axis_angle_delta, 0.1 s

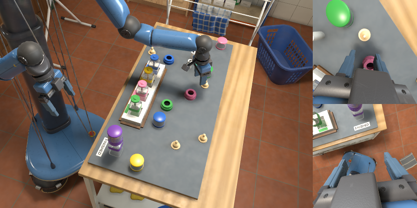R 375 -55 1081, 28 16 -95, 48 -88 0, 94. L 496 565 937, 4 14 -99, 95 -31 -1, 48. Base. Camera 1055 -232 1950, -44 42 -80, 62 78 7

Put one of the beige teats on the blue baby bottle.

right position: 0.0 0.0 0.0
left position: 0.6 3.7 -0.9; rotation: 0.05 -0.07 1.00 7.5
base: 0.0 0.0 0.0
